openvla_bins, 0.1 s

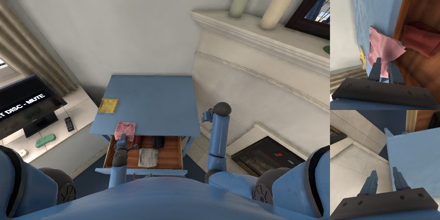R 276 67 798, 0 31 95, -100 0 0, 44. L -287 191 849, -21 -40 89, 0 91 41, 24. Base. Head 0 56. Camera 987, 0 -56 -83

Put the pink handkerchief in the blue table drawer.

128 128 128 128 128 128 119 128 129 126 128 128 128 38 128 128 128 128 128
